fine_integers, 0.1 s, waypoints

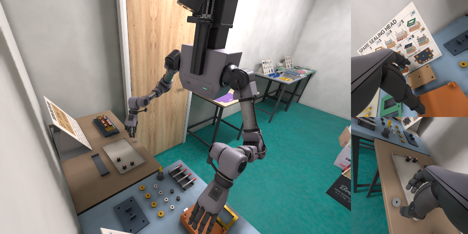R 311 -312 72, 0 -1 -100, 77 64 0, 44, tips 15 17 125, 23 76 125, 5 76 125, -11 40 66, -27 38 59. L 487 386 198, 0 0 -100, -100 0 0, 96, tips 15 12 123, 26 -105 124, 5 -106 125, -16 -106 122, -40 -102 103. Base. Camera 838 516 795, -65 -56 -51, -69 72 8
31087,-31190,7175,13254,28420,-55,4413,1491,1722,12453,2315,7644,12526,500,7626,12533,-1134,4037,6576,-2711,3792,5947,48720,38596,19828,-22213,22198,3,9600,1502,1199,12308,2592,-10543,12443,500,-10619,12530,-1612,-10634,12168,-3972,-10202,10318,0,0,0

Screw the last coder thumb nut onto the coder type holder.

30997,-30469,3700,12567,28820,-24,4468,1520,1682,12449,2322,7720,12494,500,7656,12538,-1151,4035,6586,-2743,3805,5900,48677,38596,19836,-22223,22207,-16,9600,1500,1194,12310,2592,-10540,12445,500,-10616,12531,-1612,-10633,12168,-3972,-10201,10319,-23,-5,0
